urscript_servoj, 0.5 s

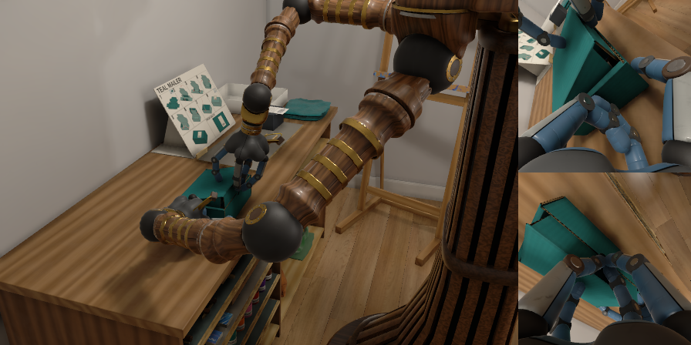R joints 19 94 -118 114 68 -64 8, 585 14 104, 20 1 -98, -5 100 0, 1, tips 0 -10 179, 13 1 180, 0 11 179, -66 1 177. L joints 61 57 -106 81 131 -56 -7, 644 127 44, -1 -91 -41, -100 1 0, 154, tips 0 66 181, -28 0 107, 0 -108 176, 16 0 138. Torso joints 350. Base. Camera 46 1281 803, 32 -84 -43, -94 -35 0
servoj([0.3386, 1.6408, -2.0652, 1.9832, 1.1934, -1.1140, 0.1474]) # right
rq_move(253) # right
set_thumb([0.000, -0.010, 0.179]) # right
set_index([0.013, 0.001, 0.180]) # right
set_middle([0.000, 0.011, 0.179]) # right
set_ring([-0.066, 0.001, 0.177]) # right
servoj([1.0687, 0.9978, -1.8577, 1.4150, 2.2926, -0.9818, -0.1227]) # left
rq_move(54) # left
set_thumb([0.000, 0.066, 0.181]) # left
set_index([-0.028, 0.000, 0.107]) # left
set_middle([0.000, -0.108, 0.176]) # left
set_ring([0.016, 0.000, 0.138]) # left
set_torso([0.350])
set_base([0.000, 0.000, 0.0000])

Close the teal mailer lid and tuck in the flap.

servoj([0.3410, 1.6387, -2.0478, 1.9447, 1.2893, -1.1116, 0.0676]) # right
rq_move(255) # right
set_thumb([0.000, -0.009, 0.179]) # right
set_index([0.010, 0.000, 0.179]) # right
set_middle([0.000, 0.009, 0.179]) # right
set_ring([-0.059, -0.002, 0.181]) # right
servoj([1.0678, 0.9971, -1.8564, 1.4123, 2.2938, -0.9846, -0.1239]) # left
rq_move(73) # left
set_thumb([0.000, 0.055, 0.179]) # left
set_index([-0.026, 0.000, 0.114]) # left
set_middle([0.000, -0.089, 0.181]) # left
set_ring([0.023, 0.000, 0.125]) # left
set_base([0.000, 0.000, 0.0004])
